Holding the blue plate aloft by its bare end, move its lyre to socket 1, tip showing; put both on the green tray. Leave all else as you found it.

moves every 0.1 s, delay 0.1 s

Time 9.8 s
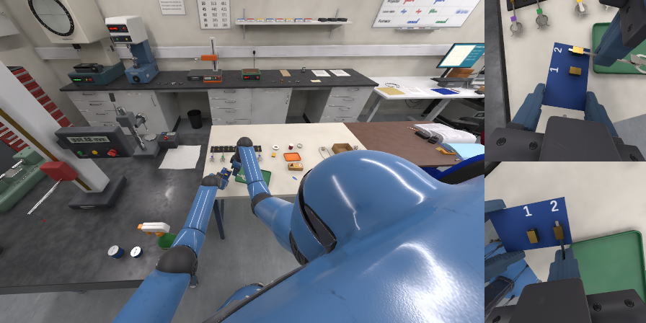C545 R492683405476597500534509594002e524638328 L474681393508573568591522465059e461623275

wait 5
L500498499
hold
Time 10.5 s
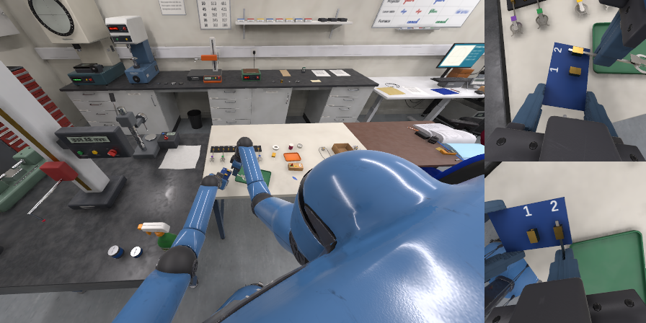C545 R492682405476597500534509594002e524638328 L474681393508573568591522465059e461623275

hold
hold
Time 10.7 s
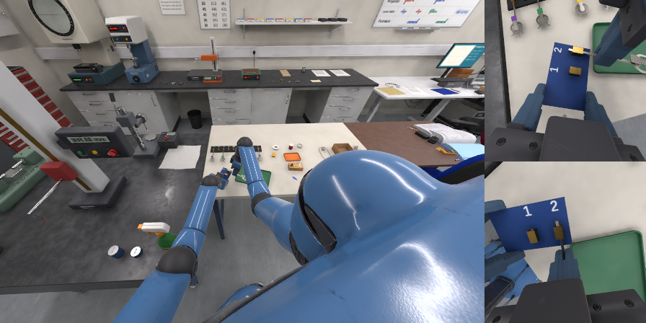C545 R492682405476597500534509594002e524638328 L474681393508573568591522465059e461623275

R501500500504501498500
R501500501508502497500
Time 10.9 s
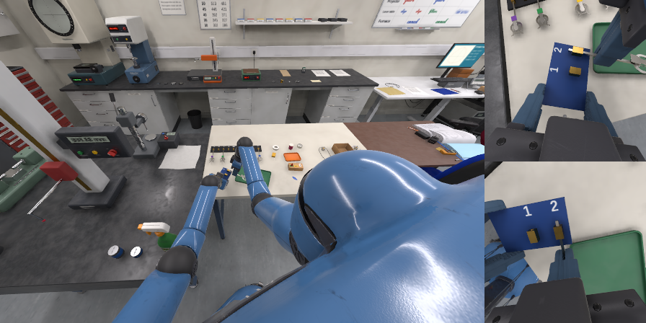C545 R492682405476597500534508594002e524638328 L474681393508573568591522465059e461623275

R501500500506502498500
hold
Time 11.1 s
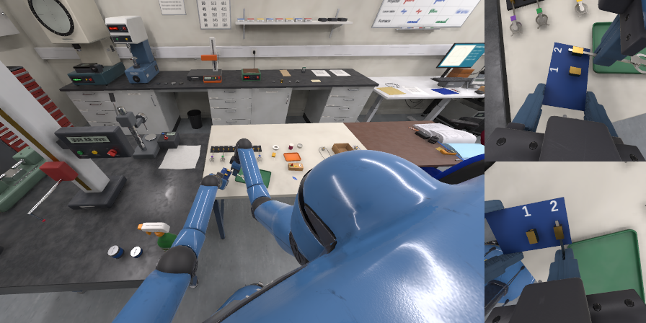C545 R492682405478597507535501594002e524641324 L474681393508573567591522465059e461623275

R502500499
R504501499
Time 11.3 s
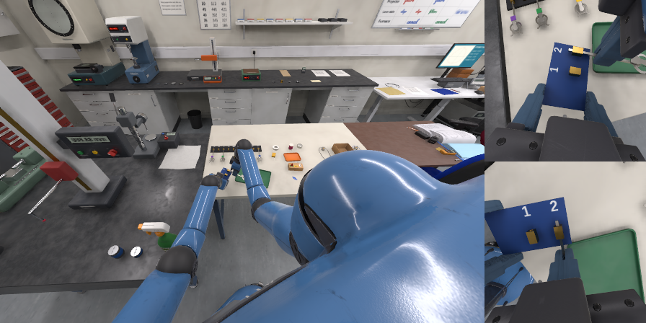C545 R492682405478597508535501594002e524641324 L474681393508573567591522465059e461623276

hold
hold
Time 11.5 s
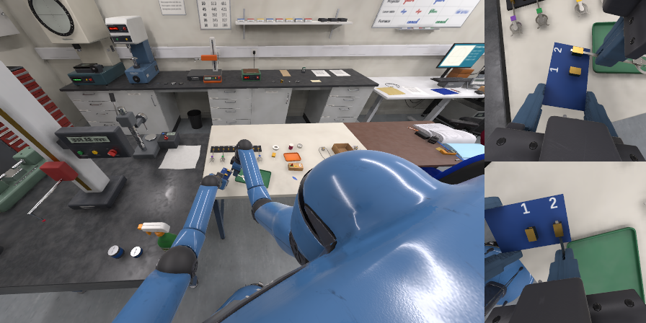C545 R493683404478597508535501594002e524641324 L474681393508573567591522465059e461623275

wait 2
R501500499500502499500
R504501499
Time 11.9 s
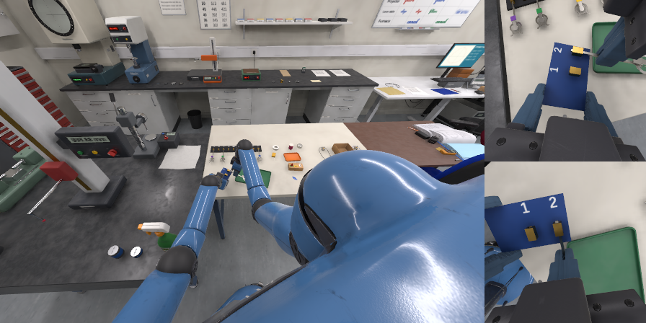C545 R493683404478597508536501593002e524641324 L474681393508573567591522465059e461623276

R506501498
R509502497
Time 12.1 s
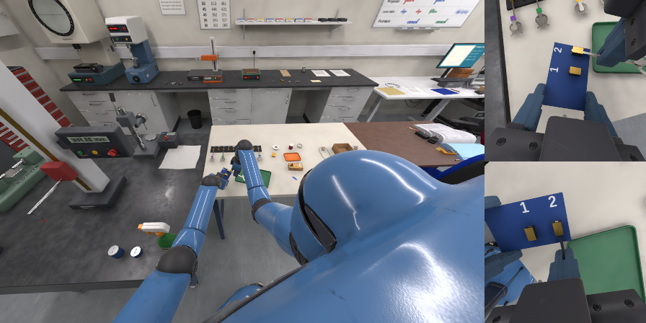C545 R494683404479597508536500593002e525642323 L474681393508574567591522465059e461623276

R510502496500500500500
R510502496
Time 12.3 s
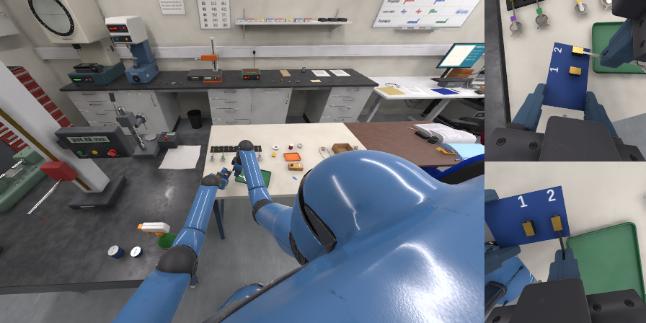C545 R496683403479597508536500593002e526642322 L474681393508574567591522465059e461623275

R509502496
R504501493 L500499500500500500500
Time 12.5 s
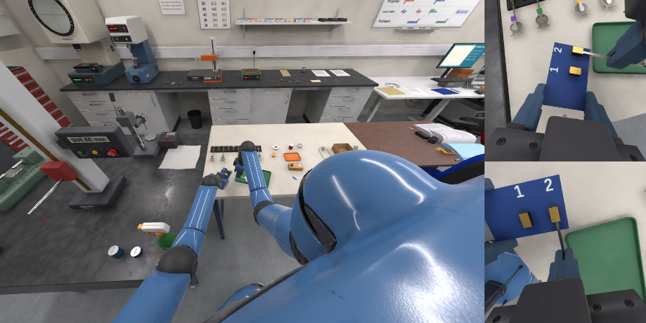C545 R497684403479597508536500593002e526643321 L474681393508573567591522465059e461623275

R499500489
R495500485
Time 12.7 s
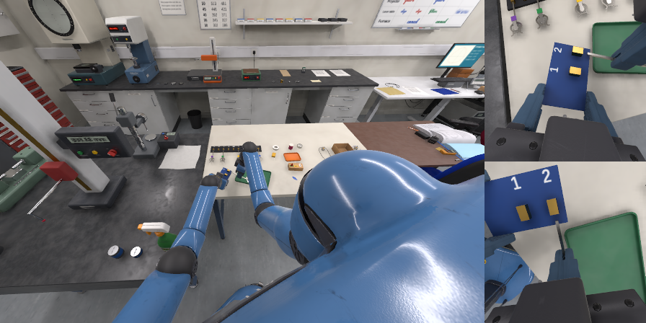C545 R498684401479597508537500593002e527644319 L474681393508574567591522465059e461623276

R492499483
R492499487
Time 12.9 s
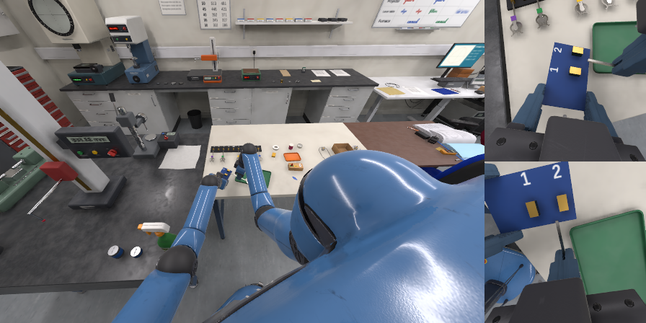C545 R497684397479597508536500593002e526646316 L474681393508574567591522465059e461623275

R494499493
hold
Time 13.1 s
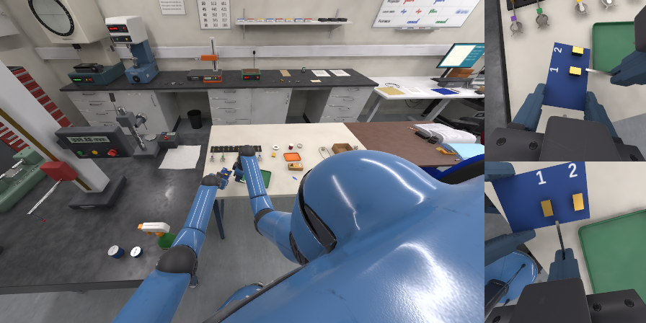C545 R496684395479597508537500593002e526647315 L474681393508574567591522465059e461623276

R499499500
hold
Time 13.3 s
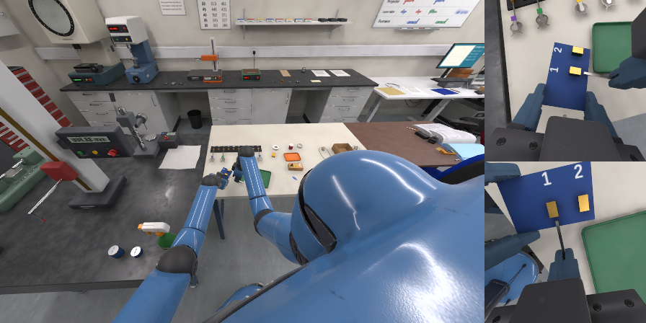C545 R495684395479597508536500593002e526647315 L474681393508574567591522465059e461623276

hold
R499499499
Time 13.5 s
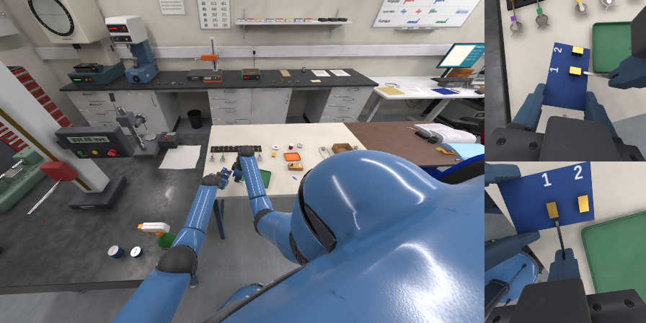C545 R495684395479597508536500593002e526647315 L474681393508574567591522465059e461623275

R497498499
R496498501
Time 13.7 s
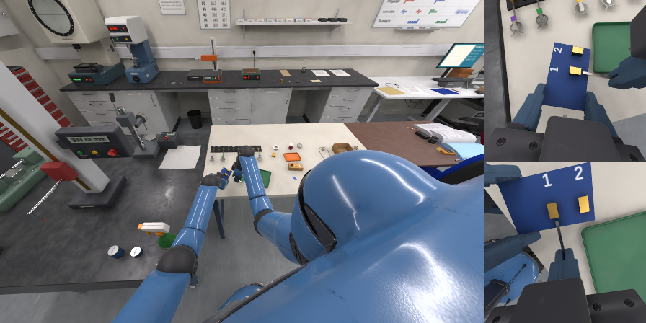C545 R494684395479597508536500593002e526647315 L474681393508574567591522465059e461623276

R496498502
R497499501
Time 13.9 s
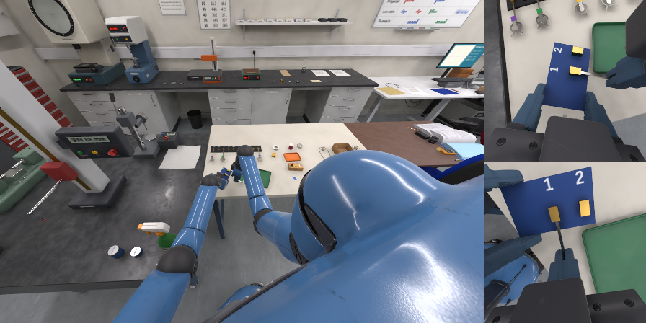C545 R493683395479597508536500593002e525646316 L473681393508573567591522465059e461623276

hold
hold
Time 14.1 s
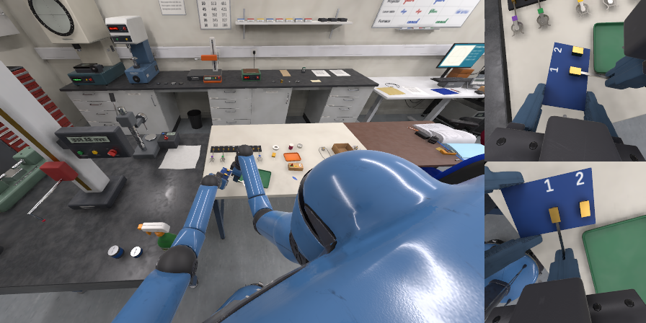C545 R493683395479597508536500593002e525646316 L473681394508573567591522466059e461623276

hold
R501499499
R502500498
R501500499
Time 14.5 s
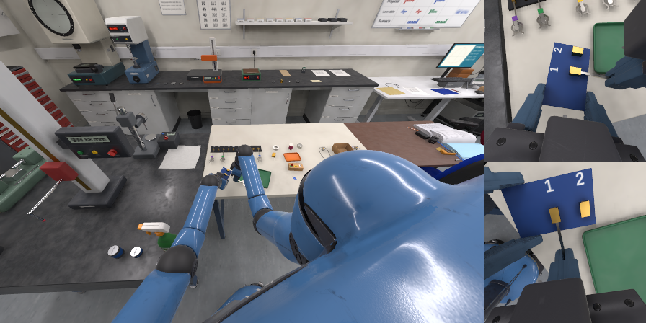C545 R493683395479597508536500593002e525646316 L474680393508573567591522465059e461623276

R499499500
R498498501
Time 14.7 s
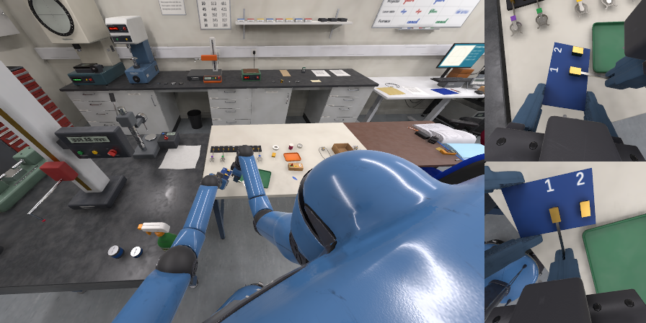C545 R493683395479597508537500593002e525646315 L474681393508574567591522465059e461623276

R497499501
R498499500
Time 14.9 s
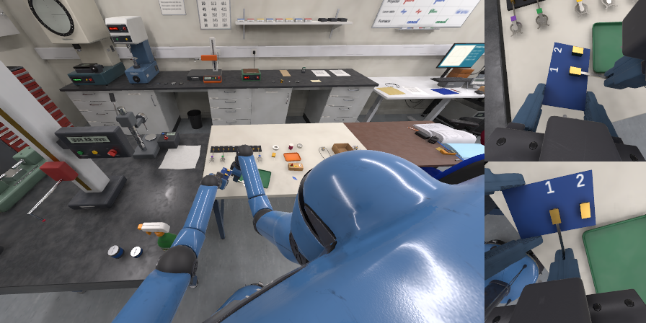C545 R493683395479597508536500593002e525646316 L474681393508573567591522465059e461623276

hold
hold
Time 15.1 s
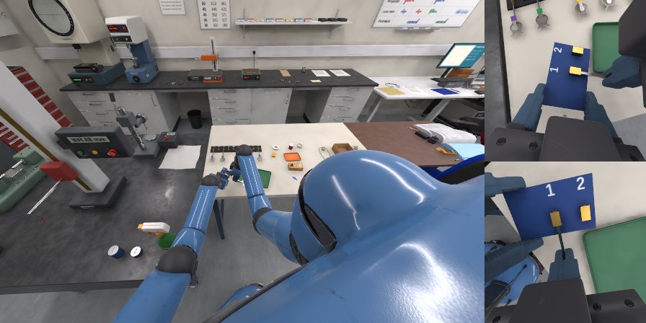C545 R492683395479597508537500593002e525646316 L474681393508573567591522465059e461623276

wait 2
R498499501500499500500
R496499502
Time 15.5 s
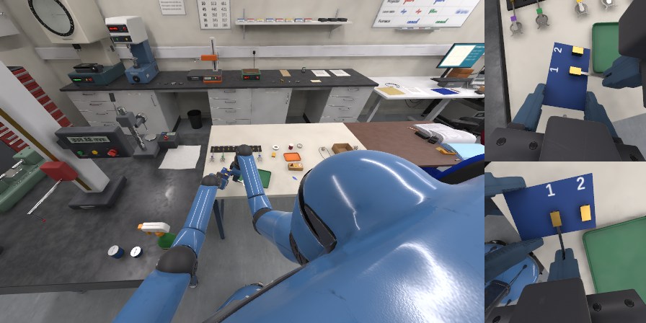C545 R492683395479597508536500593002e525646316 L474681393508573567591522465059e461623276

R493498502500499500500
R491497503
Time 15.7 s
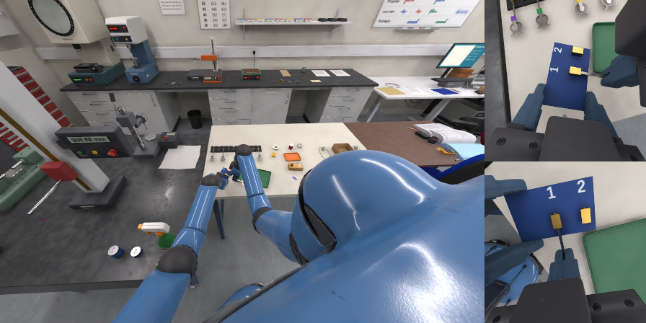C545 R491683396479597507535501594002e524645317 L474681393508574567591522465059e461623276

R492497503
R495498502
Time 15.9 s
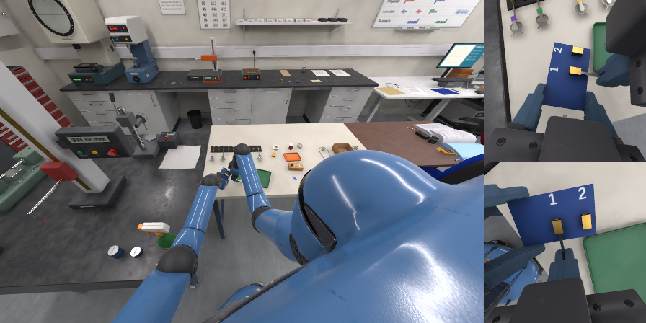C545 R490683396479597507535501594002e524645318 L474681393508574567591522465059e461623276

R497498500
R499499500
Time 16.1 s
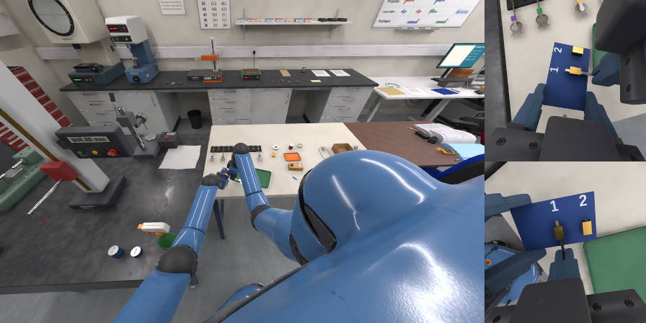C545 R488682397479597507535501594002e523644318 L474681393508574567591522465059e461623276

hold
hold
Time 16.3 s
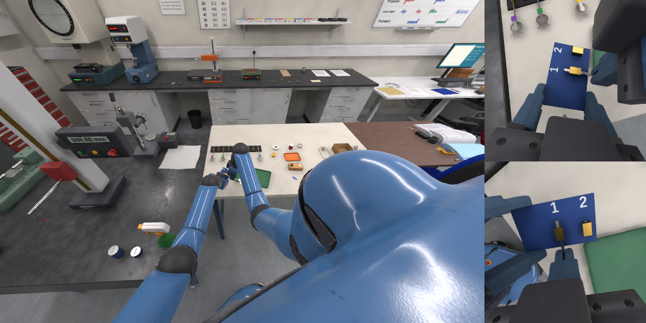C545 R488682397479597507535501594002e523644318 L474681393508574567591522465059e461623276

L500499500500500500517
hold
hold
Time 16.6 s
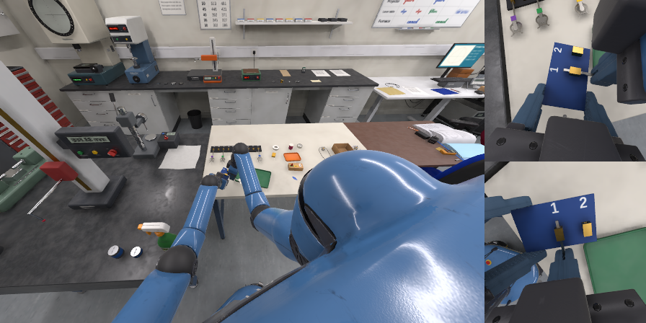C545 R488682397479597507535501594002e523644318 L474681393508574567591522465059e461622276

hold
hold
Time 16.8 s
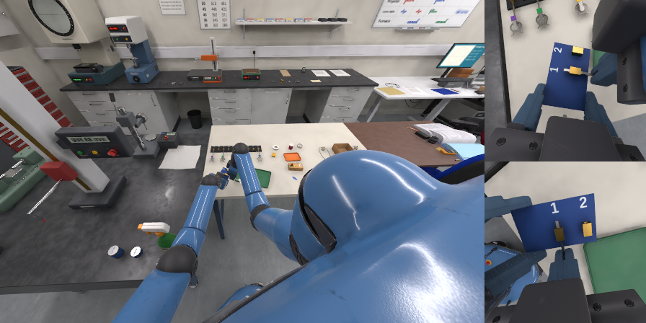C545 R488682397479597507535501594002e523644318 L474681393508574567591522465059e461622276

hold
L500499497
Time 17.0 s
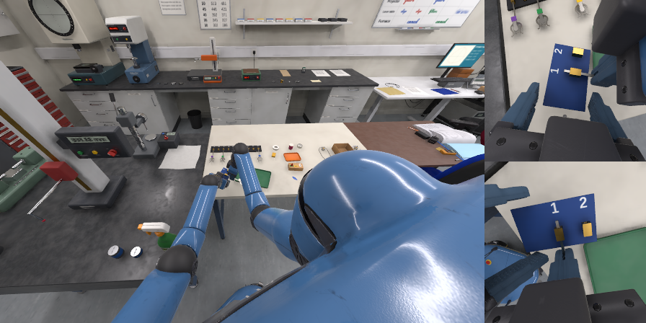C545 R488682397479598507535501594002e523644318 L474680394508574567591522465076e461622276

L500490489
R502498500 L499480480500500500518
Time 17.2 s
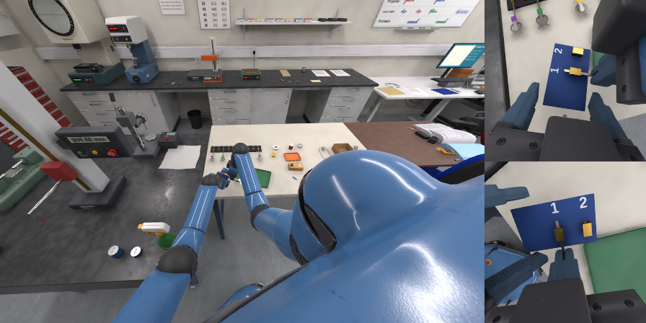C545 R488682397479598507535501594002e523644318 L474680392508574567591522465076e461626273

R510497505500499498500 L500475473
R520497511500499496500 L501475471
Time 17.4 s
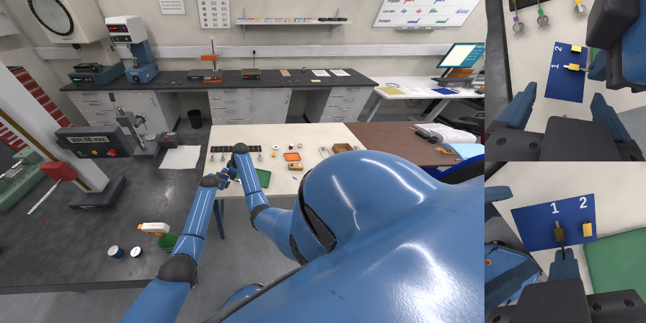C545 R489682397479598507535501594002e523644319 L473674387508574567591522465094e460632266

R530498518499498494500 L503479474
R537500522498497493500 L504484480
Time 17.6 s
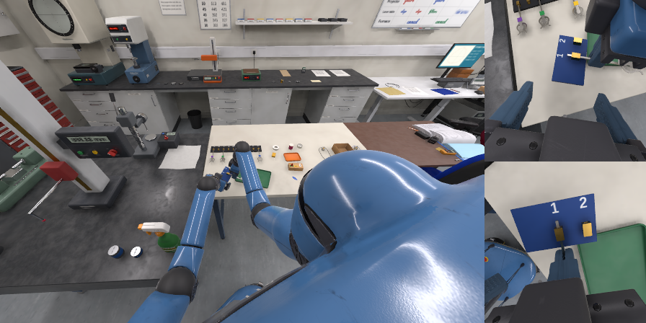C544 R494682401483598507534499594002e524642323 L474669381508573567591522465094e460637262

R540503525497497492500 L502492489
R540508524498497492500 L501498496
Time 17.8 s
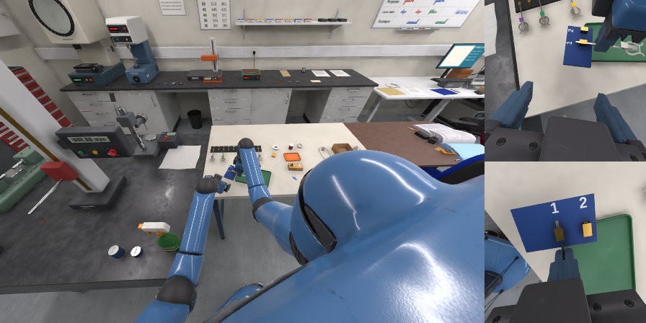C544 R501682405487599505532500595002e525640326 L474666378508573568591522465094e460638260

R534515521498497492500
R525521516499498493500
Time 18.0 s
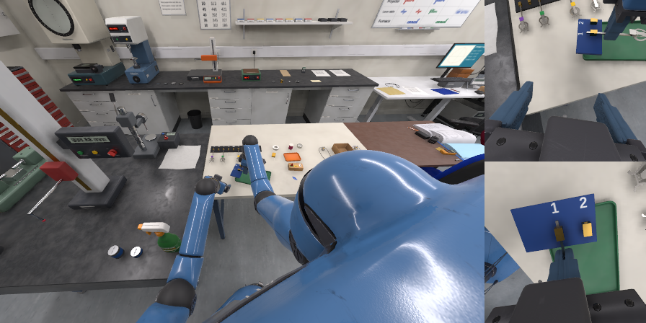C545 R512685411495600502529500596002e527634333 L474666377508574567591522465094e460639259

R515523509500499496500
R508522504
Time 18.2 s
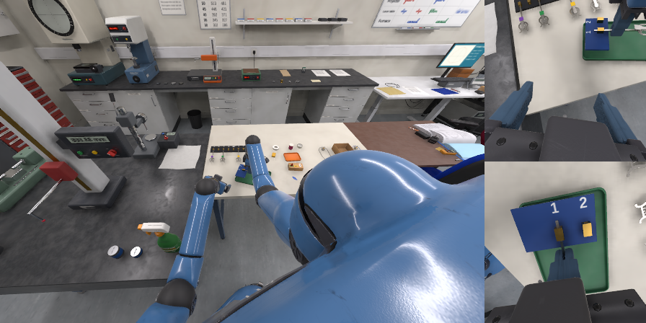C545 R516689414499600500528500596002e528633334 L474666377508574567591522465094e460639259

R503517501
R501510500
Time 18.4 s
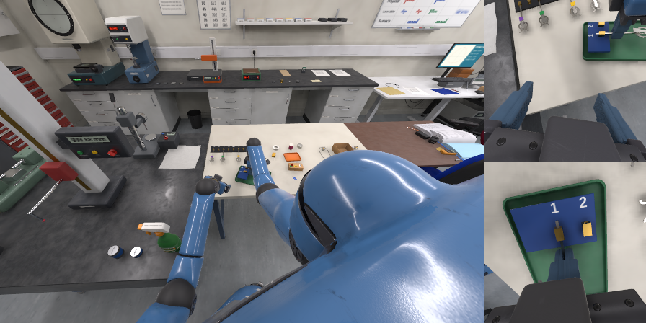C545 R518694415500600500528500596002e528632336 L474666377508574567591522465094e460639259

R500505500
hold
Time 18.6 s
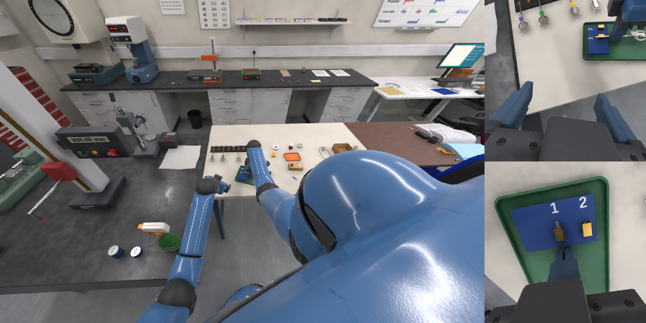C545 R518697415500600501528499596002e528632336 L474666377508574567591522465094e460639259

hold
hold
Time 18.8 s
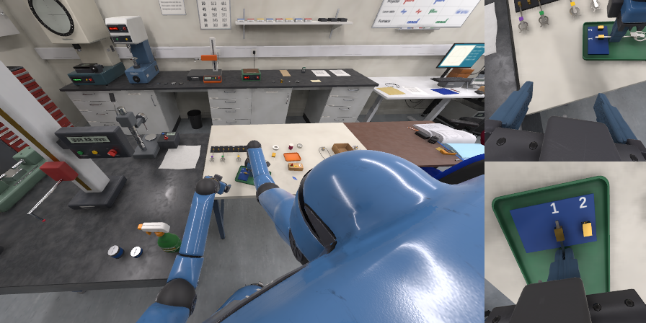C545 R518697415500600501528499596002e528632336 L474666377508574567591522465094e460639259

R500500499500500500526
hold
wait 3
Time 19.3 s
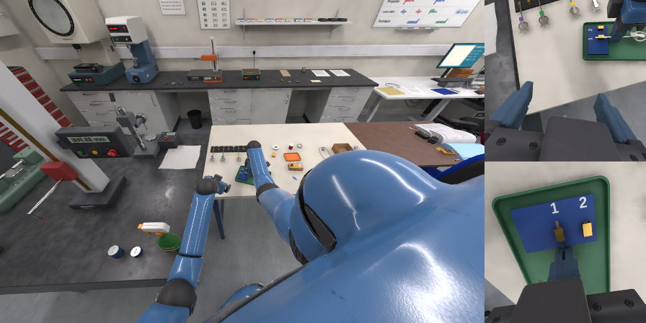C545 R518697415500600501528499596009e528632336 L474666377508574567591522465094e460639260

R500499500
hold
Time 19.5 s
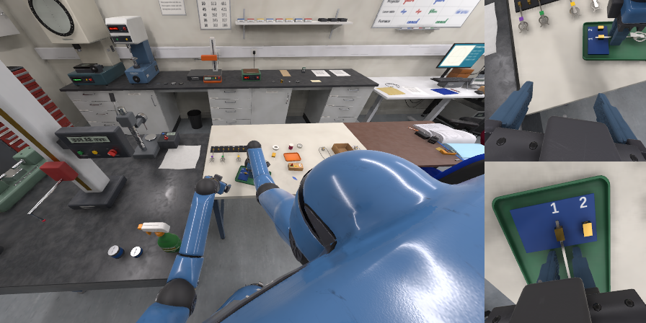C545 R518697415500600501528499596028e528632336 L474666377508574567591522465094e460639260

hold
R500493500
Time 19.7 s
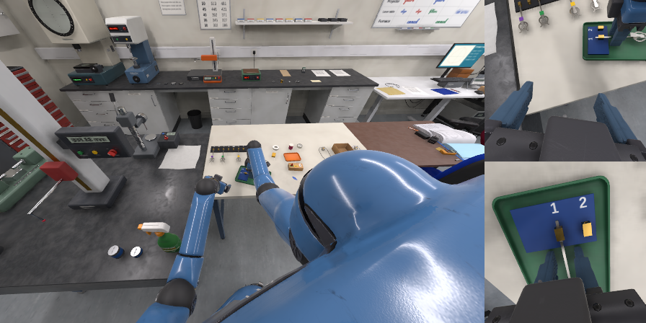C545 R518697415500600501528499596028e528632336 L474666377508574567591522465094e460639260

R500481500
R500470500
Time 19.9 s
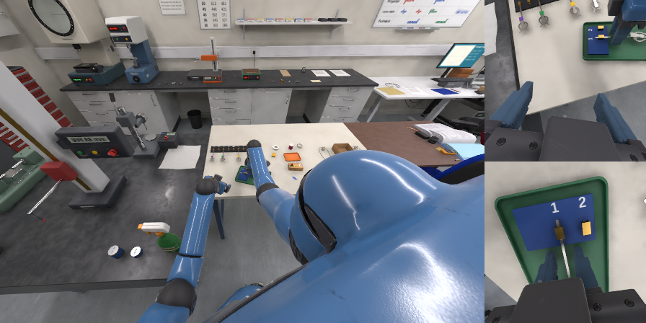C545 R518693415500600501528499596028e528632335 L474666377508574567591522465094e460639259

R500462499
R500461499499500500540
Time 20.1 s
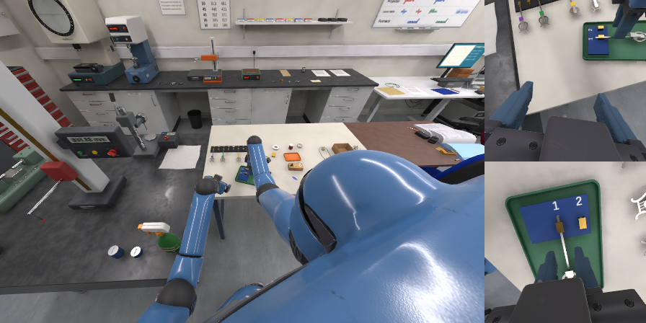C545 R518685415500600501528499596028e528632336 L474666377508574567591522465094e460639259

R500466500499499500540
R500477500500500500540
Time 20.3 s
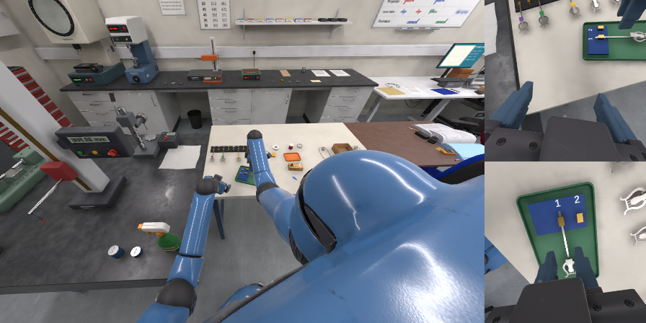C545 R518679415500600501527499596028e528632336 L474666377508574567591522465094e460639260

R500490500500500500540
R500498500500500500540
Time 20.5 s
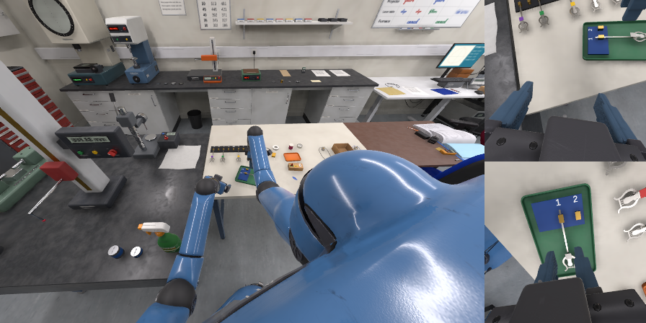C545 R518675415500600501528499596028e528631337 L474666377508574567591522465094e460639260

R500500500500500500540
R500500499500500500540
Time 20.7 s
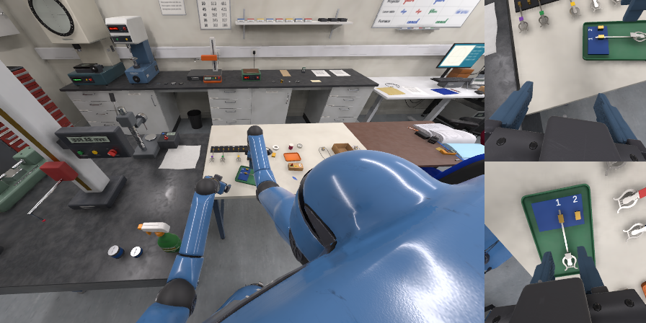C545 R518674415500600501527499596044e528631337 L474666377508574567591522465094e460639259

R500500499500500500540
R500500499500500500529
